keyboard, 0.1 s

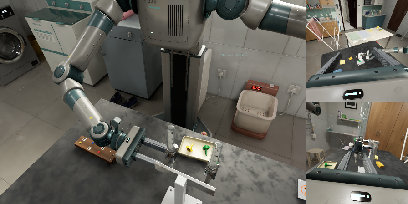R 18 557 324, 92 6 -40, -40 0 -92, 45. L 332 124 403, -71 43 -56, -66 -13 74, 128. Camera 1505, -5 68 73, 100 7 0

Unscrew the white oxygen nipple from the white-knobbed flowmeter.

R> q1 x40
